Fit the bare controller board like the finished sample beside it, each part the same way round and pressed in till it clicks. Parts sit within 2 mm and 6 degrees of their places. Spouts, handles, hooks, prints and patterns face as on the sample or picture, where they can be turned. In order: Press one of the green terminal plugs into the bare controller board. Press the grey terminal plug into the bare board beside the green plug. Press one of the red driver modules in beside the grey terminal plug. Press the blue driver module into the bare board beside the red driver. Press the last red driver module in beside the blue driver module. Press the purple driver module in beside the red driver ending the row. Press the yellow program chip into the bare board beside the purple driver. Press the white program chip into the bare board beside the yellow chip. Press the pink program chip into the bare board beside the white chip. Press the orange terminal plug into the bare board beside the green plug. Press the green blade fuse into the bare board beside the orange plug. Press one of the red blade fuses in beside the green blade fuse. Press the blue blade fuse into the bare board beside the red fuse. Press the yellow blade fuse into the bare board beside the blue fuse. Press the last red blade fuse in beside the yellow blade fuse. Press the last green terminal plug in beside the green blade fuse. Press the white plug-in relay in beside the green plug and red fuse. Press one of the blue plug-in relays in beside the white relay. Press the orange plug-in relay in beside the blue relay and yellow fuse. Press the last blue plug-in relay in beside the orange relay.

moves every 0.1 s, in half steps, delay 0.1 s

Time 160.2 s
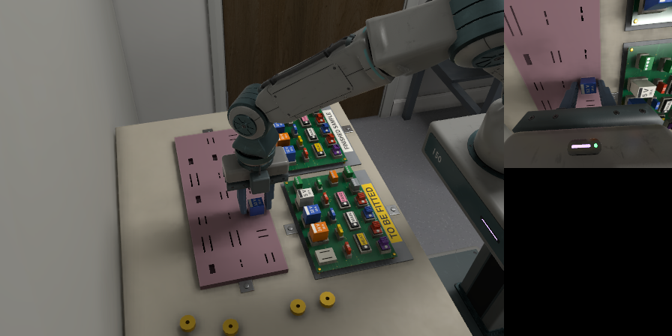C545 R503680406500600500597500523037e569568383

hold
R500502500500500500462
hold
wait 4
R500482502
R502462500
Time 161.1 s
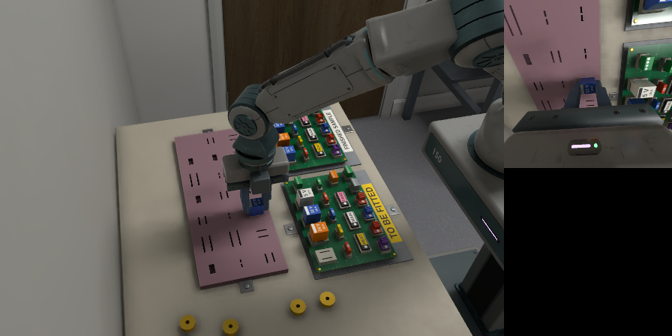C545 R503680406500600500597500523026e569568383

R509446493
R521446481
R542454462
R563466443e569464472
R580482429e576468467
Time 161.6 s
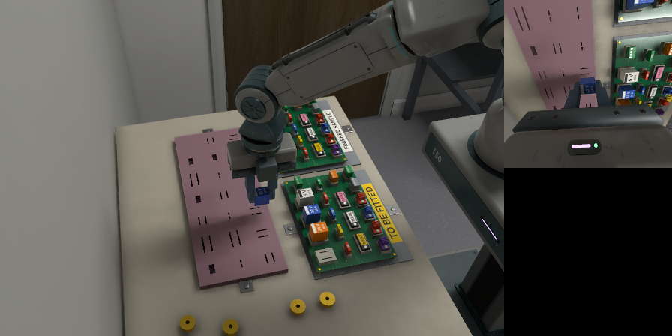C545 R507669402500600499597500523026e577561383

R584494424502500498500
R586500424
R586500426
R570500440
R547500459
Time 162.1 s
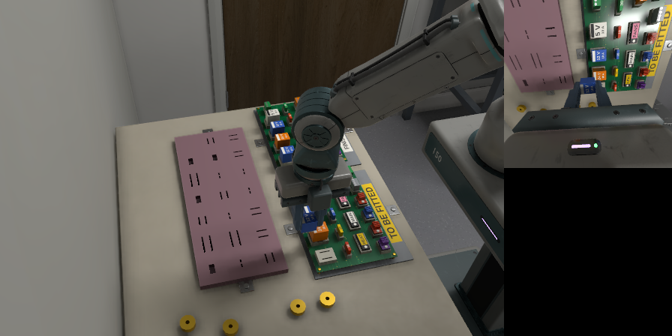C545 R528667384500600501597500523026e596554376

R523500481
R507500493
hold
hold
R500500500
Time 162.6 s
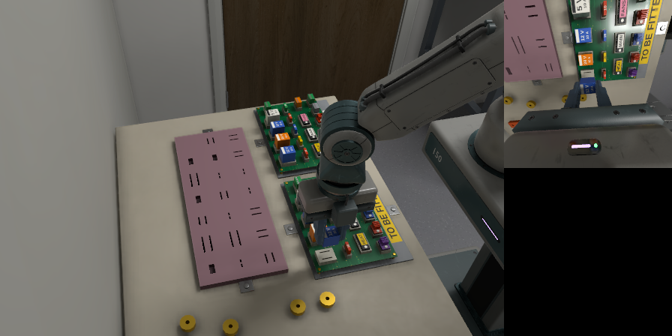C545 R534667378500600500597500523026e601552375

hold
hold
R500528500
R500554500
R500552500
R500532500
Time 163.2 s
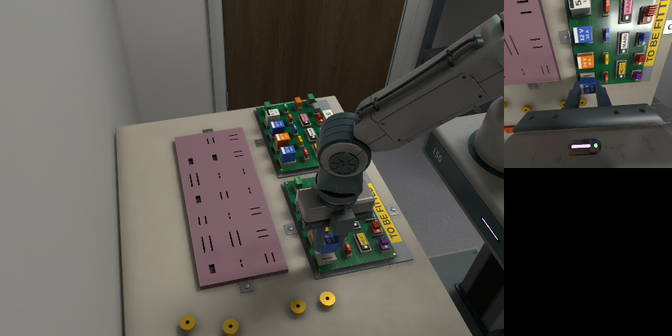C545 R534674378500600501597499523026e599555374

R502528502
R502536500
R500530500500500500500
R500520500
R500510500
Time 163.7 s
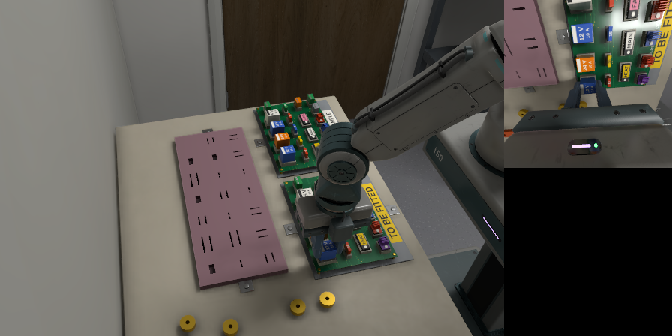C545 R534677378499600500597501523026e596556372

R500502500
hold
R500500500
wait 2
R500518500
R500532500
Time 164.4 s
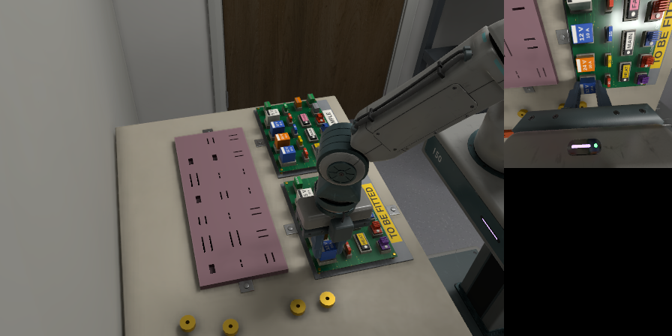C545 R534677378500600500597500523026e596556373

R500526500
R500516500e497510491
R500510500e501508492
R500506500
hold
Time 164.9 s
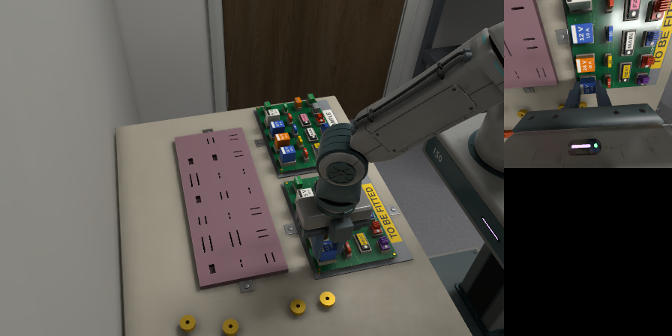C545 R534677378500600500597500523026e596557372

hold
R500506500500500500523
hold
hold
hold
R500492500
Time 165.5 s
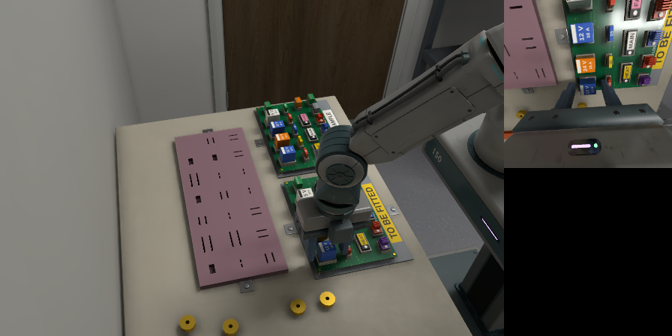C545 R534678378500600500597500523049e596557372

R500460500
R500428500
R501420504
R501430508
R500424510
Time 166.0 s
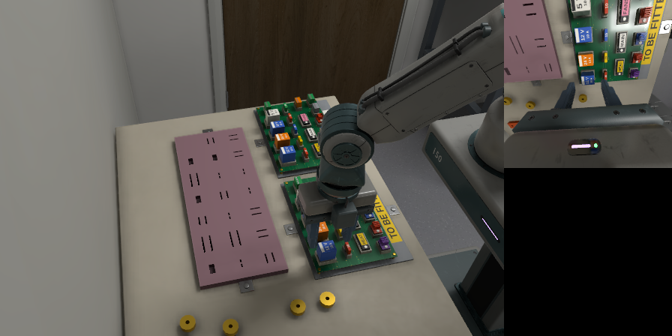C545 R534667379500600500597501523049e601552376

R502408510e542466533
R504398515
R504400515502500498500
R505406521
R507418531
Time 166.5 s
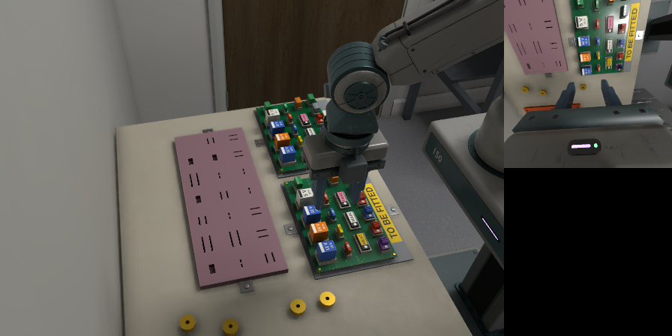C545 R535645381500600500597500523049e611543386

R513450559
R517482586500500500500
R521500602
R521500600
R518500580e511486550
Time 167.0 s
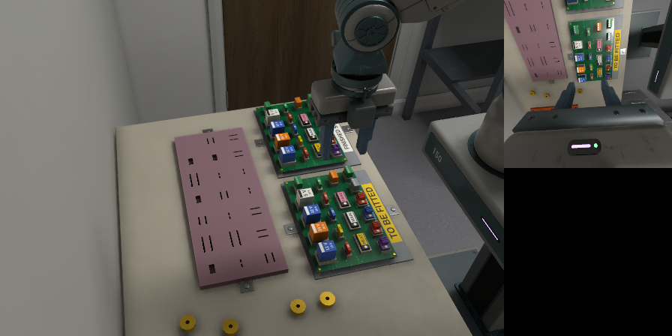C545 R538634397500600500597500523049e616535401

R512500554
R506500527
hold
hold
hold
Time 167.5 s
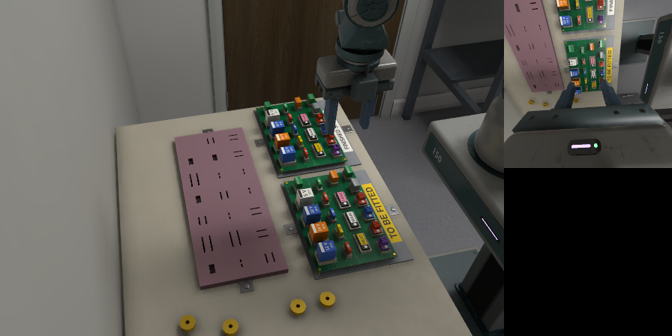C545 R541634410500600500597500523049e618533410

hold
hold
hold
hold
hold
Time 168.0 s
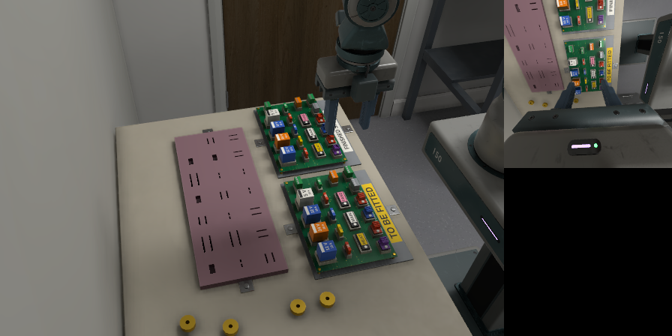C545 R541634409500600500597500523049e618533409

hold
hold
hold
hold
hold
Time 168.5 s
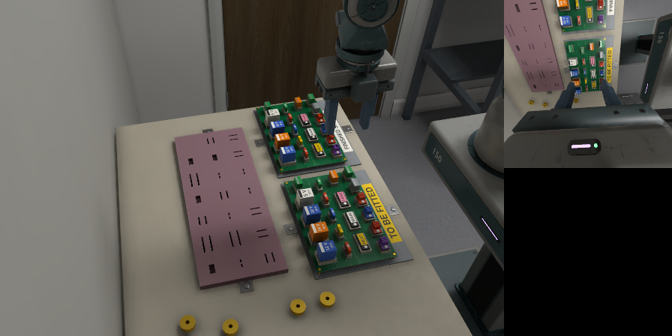C545 R541634409500600500597500523049e618533409

done
